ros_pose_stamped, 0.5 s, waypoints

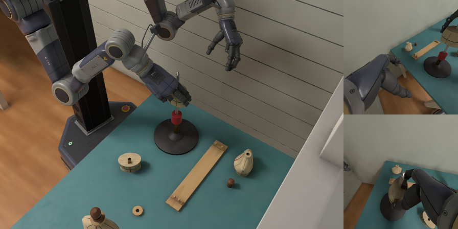R 509 19 232, -1 44 -90, 100 3 0, 76, tips 15 3 125, 24 94 125, 6 93 125, -10 42 56, -22 42 51. L 470 266 201, -3 -42 -91, -100 9 0, 92, tips 15 7 124, 23 -100 125, 7 -100 125, -10 -40 66, -21 -39 60. Base. Camera 1035 -482 989, -47 44 -77, 67 74 1
right_pose: {position: {x: 0.5093, y: 0.0191, z: 0.2321}, orientation: {x: -0.680, y: -0.698, z: -0.159, w: 0.162}}
right_gripper: {position: 0.0759}
right_thumb: {thumb_x: 0.0146, thumb_y: 0.0027, thumb_z: 0.1246}
right_index: {index_x: 0.0240, index_y: 0.0938, index_z: 0.1254}
right_middle: {middle_x: 0.0060, middle_y: 0.0933, middle_z: 0.1252}
right_ring: {ring_x: -0.0101, ring_y: 0.0425, ring_z: 0.0562}
right_little: {little_x: -0.0218, little_y: 0.0419, little_z: 0.0513}
left_pose: {position: {x: 0.4697, y: 0.2655, z: 0.2007}, orientation: {x: 0.659, y: -0.720, z: 0.148, w: 0.159}}
left_gripper: {position: 0.0918}
left_thumb: {thumb_x: 0.0147, thumb_y: 0.0067, thumb_z: 0.1240}
left_index: {index_x: 0.0234, index_y: -0.1000, index_z: 0.1251}
left_middle: {middle_x: 0.0066, middle_y: -0.1001, middle_z: 0.1254}
left_ring: {ring_x: -0.0099, ring_y: -0.0405, ring_z: 0.0661}
left_little: {little_x: -0.0215, little_y: -0.0387, little_z: 0.0599}
base: {forward: 0.0000, left: 0.0000, turn_left: 0.000}

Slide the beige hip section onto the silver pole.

right_pose: {position: {x: 0.5091, y: 0.0187, z: 0.1633}, orientation: {x: -0.680, y: -0.697, z: -0.159, w: 0.161}}
right_gripper: {position: 0.0609}
right_thumb: {thumb_x: 0.0159, thumb_y: 0.0227, thumb_z: 0.1244}
right_index: {index_x: 0.0229, index_y: 0.0838, index_z: 0.1257}
right_middle: {middle_x: 0.0062, middle_y: 0.0840, middle_z: 0.1245}
right_ring: {ring_x: -0.0106, ring_y: 0.0420, ring_z: 0.0566}
right_little: {little_x: -0.0212, little_y: 0.0410, little_z: 0.0521}
left_pose: {position: {x: 0.4698, y: 0.2655, z: 0.2006}, orientation: {x: 0.659, y: -0.720, z: 0.148, w: 0.159}}
left_thumb: {thumb_x: 0.0154, thumb_y: 0.0074, thumb_z: 0.1239}
left_index: {index_x: 0.0234, index_y: -0.1002, index_z: 0.1251}
left_middle: {middle_x: 0.0067, middle_y: -0.1009, middle_z: 0.1253}
left_ring: {ring_x: -0.0099, ring_y: -0.0405, ring_z: 0.0660}
left_little: {little_x: -0.0213, little_y: -0.0387, little_z: 0.0600}
base: {forward: 0.0000, left: -0.0002, turn_left: 0.000}
